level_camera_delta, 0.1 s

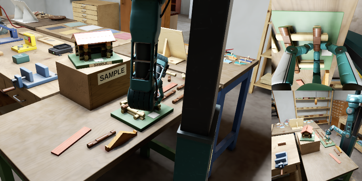R 80 585 1068, 0 100 0, 32 0 -95, 17, tips 0 -18 152, 17 10 153, -11 6 150. Base. Camera 648, 0 44 90, 100 -1 0

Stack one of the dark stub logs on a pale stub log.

R500501500500500500485t500503499i496497498m500499500 B500500500
